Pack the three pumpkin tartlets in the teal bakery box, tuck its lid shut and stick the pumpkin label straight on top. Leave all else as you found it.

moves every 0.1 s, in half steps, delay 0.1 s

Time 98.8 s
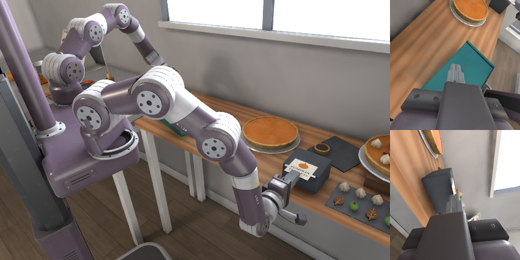C532 R567655416567499574499400499000e506590377 L475641549561569462462484409000e418546535

R500500498513500487500
R500500498518500482500
R500500500522500480500
R500500500522500478500
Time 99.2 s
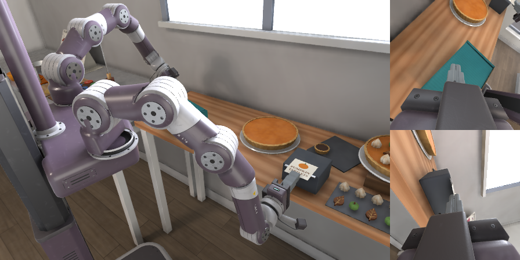C532 R567655416566481573487402485000e504602378 L475641549561569462462484409000e418546535

R500498500520500480500
R500498500518500482500
R498496500515500485500
R498496500509502489500
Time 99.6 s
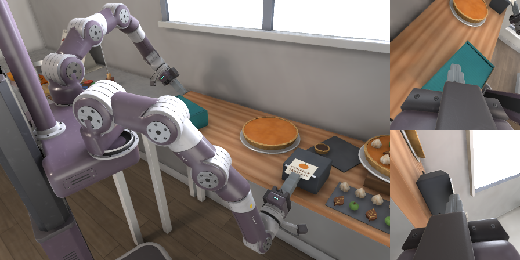C532 R567656416562462569475407472000e500617381 L475641549561569462462484409000e418546535

R496492500
R494490501502500500500
R498490500
hold
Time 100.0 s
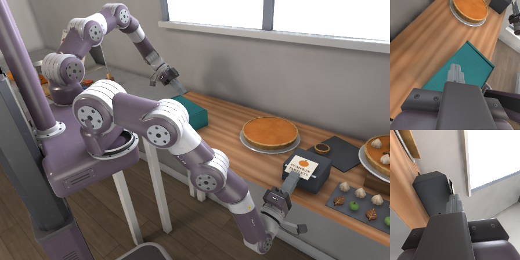C532 R567654416561459568473409470000e500617381 L475641549561569462462484409000e418546535

hold
hold
R498502500505500493500
R500506500513500487500
R498508500513500487500
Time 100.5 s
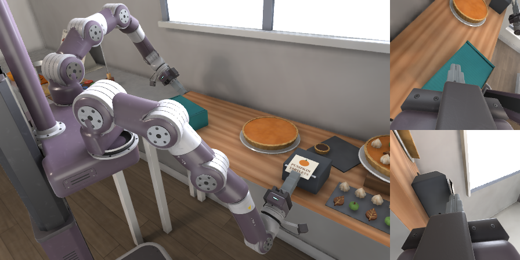C532 R567655416560455567470410467000e498624383 L475641549561569462462484409000e418546535

R496502498507500493500
R496498498504502498500
R498498498502502500500
hold
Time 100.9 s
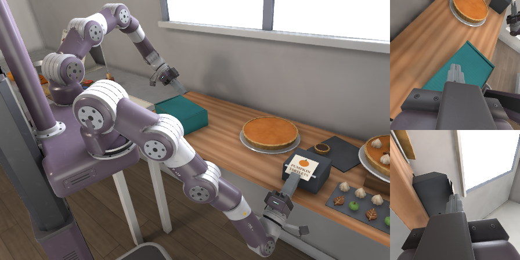C532 R567656416558449564466414462000e495629384 L475641549561569462462484409000e418546535

R498498500
hold
hold
R500494500494500505500
R500488500489500509500
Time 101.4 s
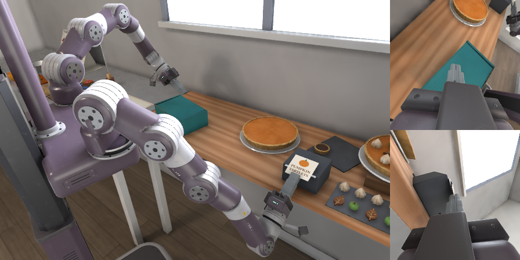C532 R567655416559453565468412465000e496627384 L475641549561569462462484409000e418546535

R500482498481500516500
R498478498476500522500
R498474500474498525500
R498474500474498525500
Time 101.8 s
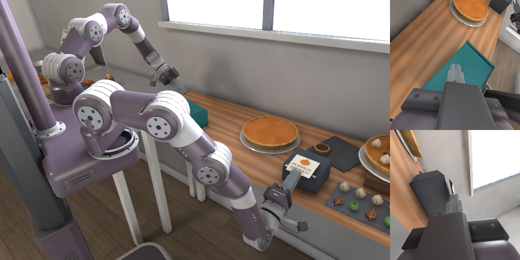C532 R567652416565471571481404478000e503605380 L475641549561569462462484409000e418546535

R496474500472498523500
R490476505472498523500
R480480520478500520500
R469484535483500516500
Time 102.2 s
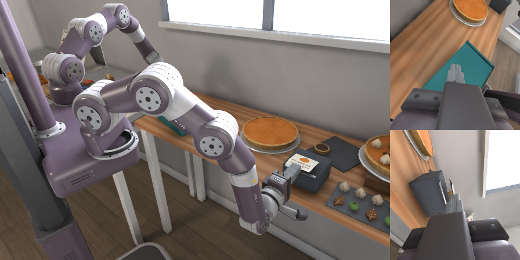C532 R565647417568496574498400497000e505584378 L475641549561569462462484409000e418546535

R453488555487500511500
R441492572491502509500
R433494581495504507500
R432494583495504507500
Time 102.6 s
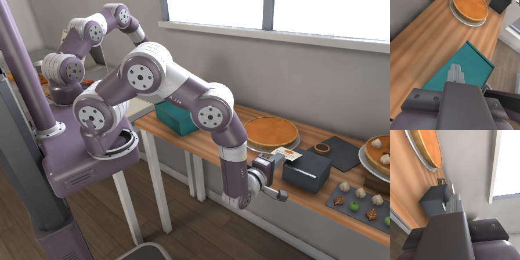C532 R554646432569507572505400505000e504574389 L475642549561569462462484409000e418546535

R431494581495502507500
R431494581495502507500
R432494583495504507500
R432494583495504507500e472480603 Le498502500
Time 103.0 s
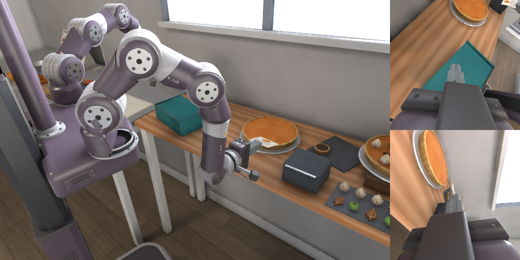C532 R539645449571515569511401510000e499568408 L475641549561569462462484409000e418546535

R431494581497502506500
R431494581495502509500
R431494581495504509500
R429494581495504507500
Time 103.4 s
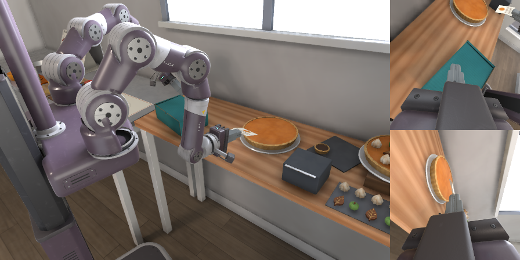C532 R524644467572522566517402514000e487563432 L475642549561569462462484409000e418546535

R429494581495504507500
R432494583495504507500
R431496581495504509500
R431494579495504509500
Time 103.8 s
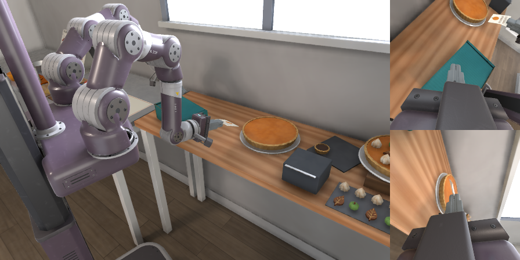C532 R507643487572529562523404518000e467558449 L475642550561569462462484409000e418546535

R431492579493504507500
R431494579493502507500
R431494579495502509500
R433494579495504509500
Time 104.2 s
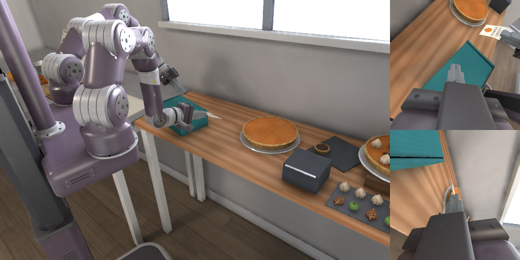C532 R492642505573536559528407522000e450554457 L475642550561569462462484409000e418546535

R433494579493504509500
R433492579493504509500
R433492577495504507500
R431492577495502507500
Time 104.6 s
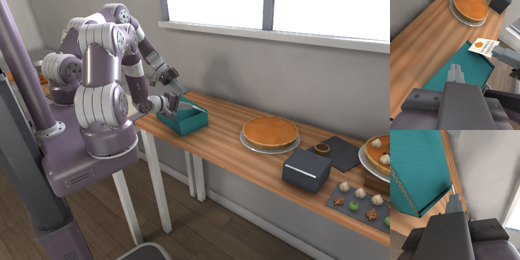C532 R477641522573542554534409525000e437553462 L475642550561569462462484409000e418546535

R433494575495502509500
R440494570495502509500
R455494553497502506500
R471494531
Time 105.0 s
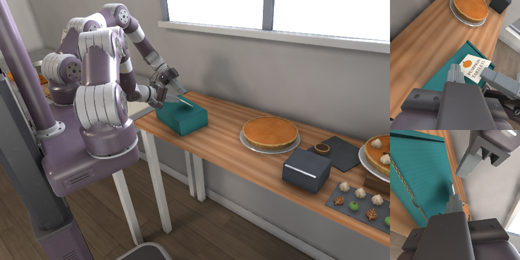C532 R465641536571548551539412528000e430556467 L475642550561569462462484409000e418546535

R487496513498500502500
hold
hold
R500498496
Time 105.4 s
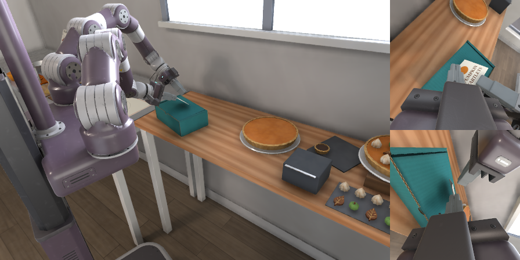C532 R464640537571549550540413529000e429556467 L475642549561569462462484409000e418546535

R500500496
R502508496
R502520496 L500498496
R499532494 L497504490
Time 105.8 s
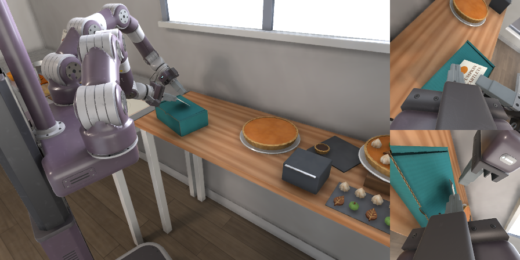C532 R464643537571549550540413529000e429558468 L475642549561569462462484409000e418546535

R497540492502498500500 L491512485
R495536490 L486522479
R493524493 L484526475
R495510494500500500500 L488528481
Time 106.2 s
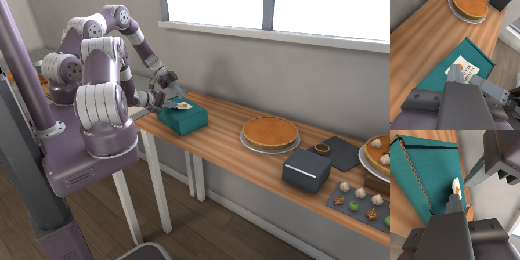C532 R463651536571548551539412528000e428564468 L472646546561569462462484409000e418548535

L495526490
L497522494
R500498498500500500512 L500516496
hold
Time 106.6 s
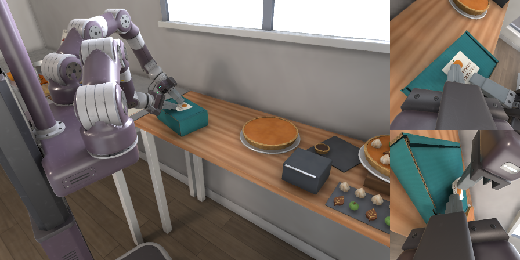C532 R463651536571548551539412528012e428565468 L472651545562569462461484409000e418551536

L500506496
hold
R498498496
R489492491
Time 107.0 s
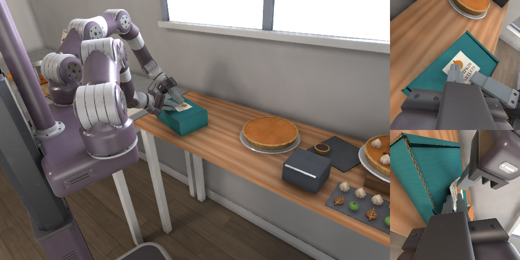C532 R463651536571548551539412528012e428565468 L472651545562569462461484409000e418552536

R482486482
R487484469
R502488456
R521494442
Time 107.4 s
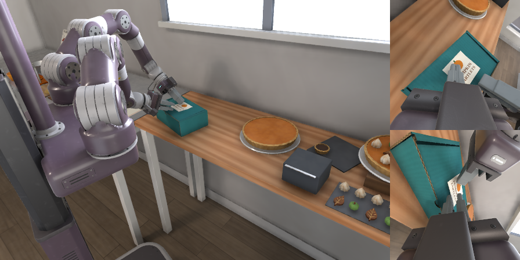C532 R461648530571548551539412528012e426560466 L472651545562568462461484409000e418552536

R534500434
R529508447
R517516468
R509522487
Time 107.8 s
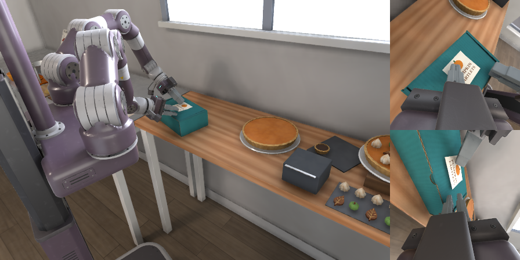C532 R467651519571548551539412528012e429558464 L472651545562569462461484409000e418552536

R504522496
R500514498
hold
hold
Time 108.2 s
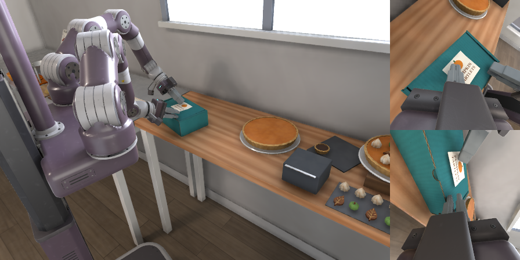C532 R467652519571547552538412527011e429560465 L472651545562569462462484409000e418552536

L512504481
L527502463
L539502444
L538502436
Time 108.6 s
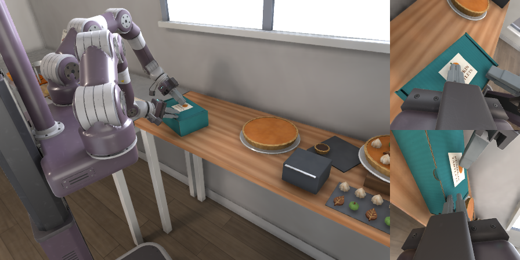C532 R467652519572547551538412527011e429560465 L477651537562569462462484409000e422550533

L505502451
L467504475
L451504511
L447504539
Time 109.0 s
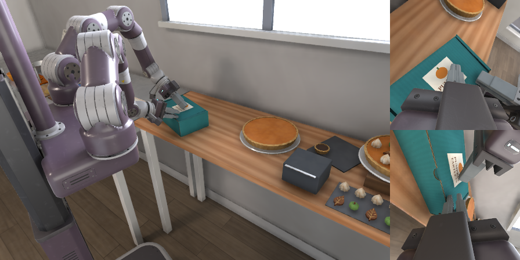C532 R466651519572547552538412527011e429560465 L473651534562569462462485409000e421548532

L447504535
L453504515
L480504478
L512504453
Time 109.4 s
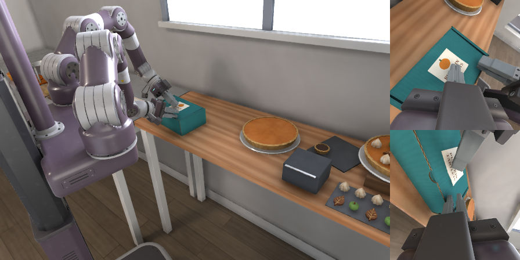C532 R466651519571547552538412527011e429559464 L465651537563568462462485409000e416548535

L527504443
L529504451
L521502468
hold
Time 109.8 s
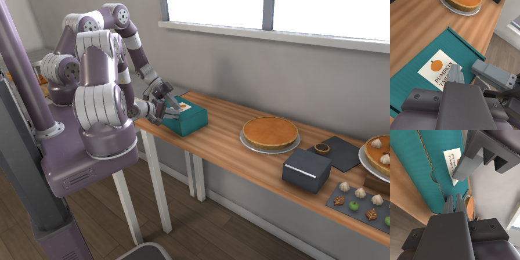C532 R467652517573547550538412528010e429559465 L469651530562570464463486408000e420546530

L506502479
hold
R495508511 L506500479
R495498511 L506490479
R497484508 L504476482
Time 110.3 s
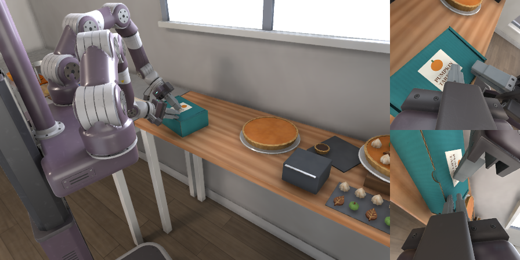C532 R467651517573547550538412528011e429559464 L469651530561570464462486408000e420545530

R509462491 L496454504
R516440474500498502540 L482438522498502498540
R526438455500500502540 L468436539498500498540
R537444444500500500540 L461442550500500500540
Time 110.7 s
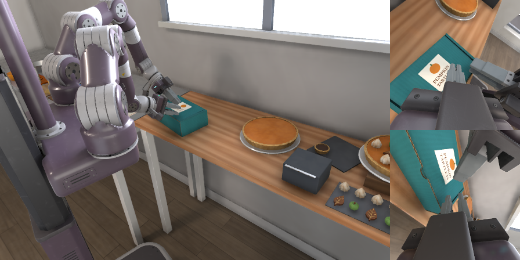C532 R470641514571549551540413529052e432547460 L466639533562569462462484409040e415537529

R541450442500500500528 L459450554500500500540
R537456446 L465456550
R528468457 L473468537
R517478472 L482480522
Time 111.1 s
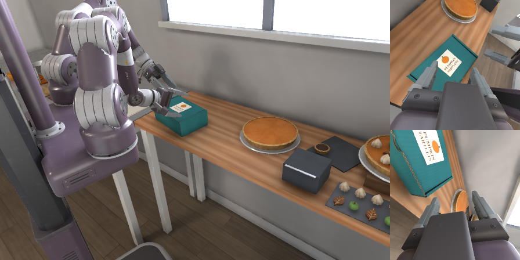C532 R478632503570549552540413529080e438537453 L458630544562569462462484409080e407532531

R509488485 L491490509
hold
hold
hold
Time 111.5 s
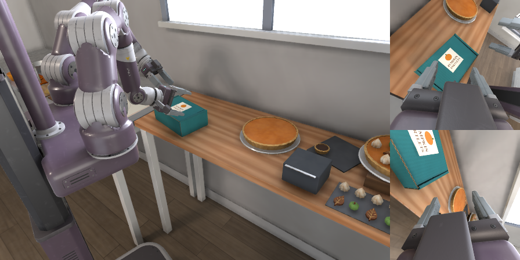C532 R479631502571549551540413529080e439536452 L457629545562569462462484409080e406532531

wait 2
R500500496 L502498496
R501500494
R502498496 L502498496
hold
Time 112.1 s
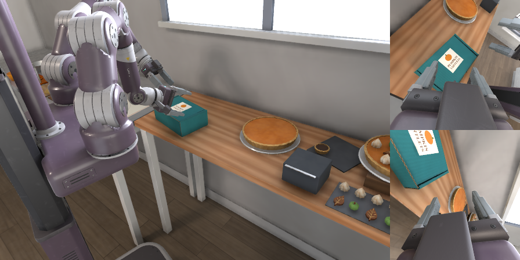C532 R480631501571549551540413529080e439536452 L458629545562569462462484409080e407532531

hold
L507508487500500500495
L516520474
L528536457500496500495
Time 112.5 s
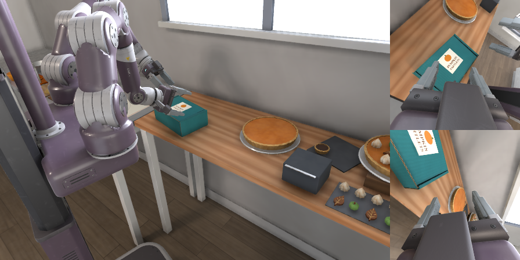C532 R479631501571549551540413529080e439536452 L459631543562569462462484409075e408533531

L539550444
L544558436500494500495
L544558436
L531550451500496500495
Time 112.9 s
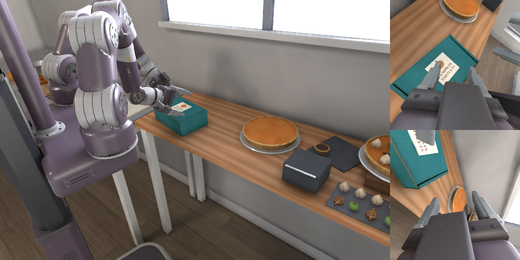C532 R480631501571549551540413529080e439536452 L469645529563569464465483408061e418540529

L519542470
L511532485502498500495
L503524492
L499514494500498500495
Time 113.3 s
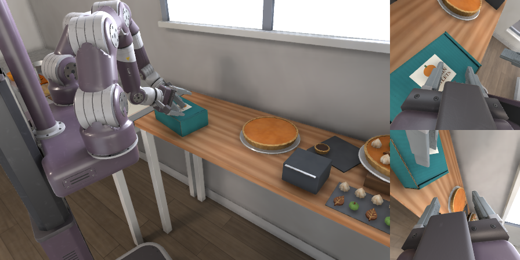C532 R479630501571549551539413529080e439536453 L471650527564569466466485407050e421545528

hold
L500514496498500502495
hold
L500512496496500504495
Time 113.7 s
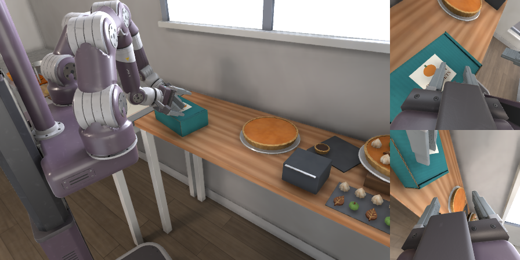C532 R479631501571549551540413529080e439536453 L471650527565568466466486407039e421545529

hold
L499512494496500504495
hold
L499510494498500504495
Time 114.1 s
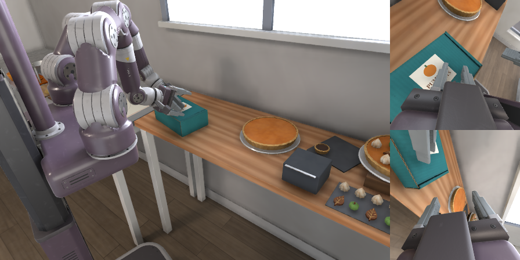C532 R479631501571549551540413529080e439536453 L471650527565568466466485407034e421545529

hold
L499510494498500504495
hold
L498508496498500502495
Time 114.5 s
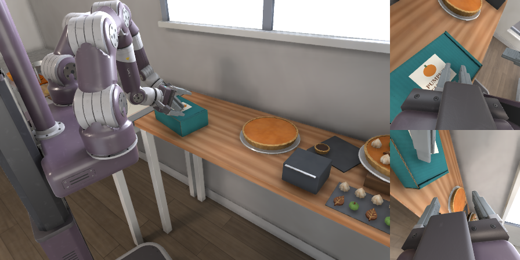C532 R479631501571549551540413529080e439536453 L471651527564569466466485407023e421545529

L500508496
L500504496498500502495
L500492496
L496472502500500502496
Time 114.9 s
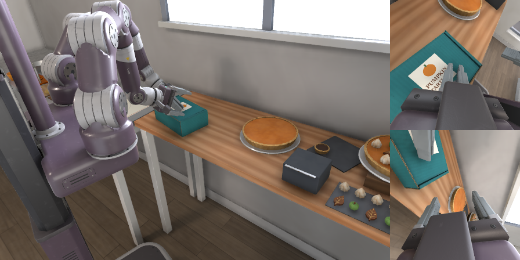C532 R479631501571549551540413529080e439536453 L471650527564568465466484407013e421545529

L487448513
L475434529500500500540
L462438546500500500540
L457446556500500500540
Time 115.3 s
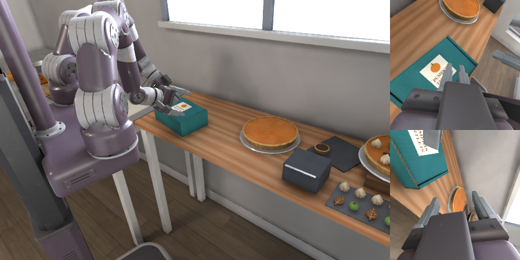C532 R479631501571549551540413529080e439536452 L466638533564569466467484407047e415535528

L457450558498500500533
L463456550
L473470535
L484482518
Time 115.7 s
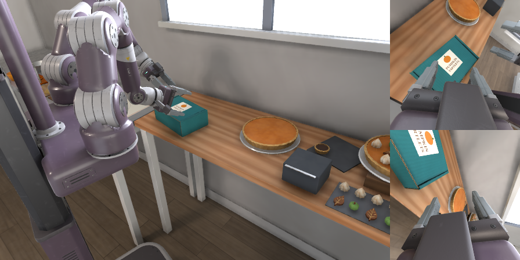C532 R479631502571549551540413529080e439536452 L458630544564568465467483407080e407531530

L493490507
hold
hold
hold
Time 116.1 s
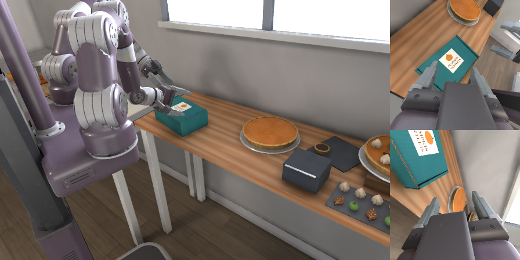C532 R479631501571549551540413529080e439536452 L458629545564568465467483407080e406531531

hold
hold
hold
hold
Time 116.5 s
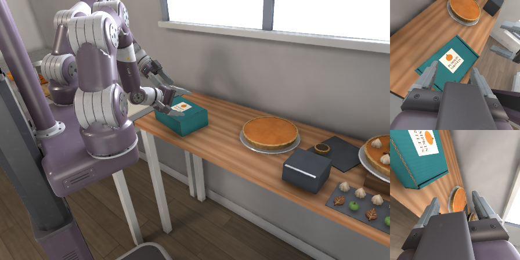C532 R479631501571549551540413529080e439536452 L458629545564568465467483407080e406531531

hold
hold
hold
hold
